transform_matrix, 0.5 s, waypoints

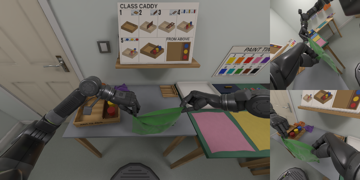R 337 -216 258, -11 60 -79, 97 25 5, 0, tips 15 39 125, 25 49 125, 7 49 126, -10 43 56, -22 42 51. L 332 1 229, -5 -38 -92, 11 92 -38, 0, tips 15 -40 126, 24 -50 126, 7 -48 126, -10 -43 56, -22 -42 51. Base. Head 0 42. Camera 92 -1 612, 72 0 -70, 0 -100 0
right matrix: -0.227 0.968 -0.111 0.337 0.759 0.247 0.602 -0.216 0.610 0.053 -0.790 0.258; gripper: 0.000; thumb: 0.015 0.039 0.125; index: 0.025 0.049 0.125; middle: 0.007 0.049 0.126; ring: -0.010 0.043 0.056; little: -0.022 0.042 0.051
left matrix: -0.993 0.107 -0.046 0.332 0.116 0.919 -0.377 0.001 0.002 -0.380 -0.925 0.229; gripper: 0.000; thumb: 0.015 -0.040 0.126; index: 0.024 -0.050 0.126; middle: 0.007 -0.048 0.126; ring: -0.010 -0.043 0.056; little: -0.022 -0.042 0.051
base: 0.000 0.000 0.000
head: -0.001 0.732

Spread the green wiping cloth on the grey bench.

right matrix: -0.171 0.972 -0.161 0.289 0.699 0.235 0.676 -0.216 0.695 0.003 -0.719 0.256; thumb: 0.016 0.052 0.121; index: 0.022 0.044 0.123; middle: 0.006 0.042 0.123; little: -0.021 0.042 0.051
left matrix: -0.969 0.223 -0.102 0.284 0.245 0.882 -0.402 0.003 0.000 -0.415 -0.910 0.228; thumb: 0.016 -0.054 0.121; index: 0.023 -0.046 0.123; middle: 0.006 -0.042 0.123
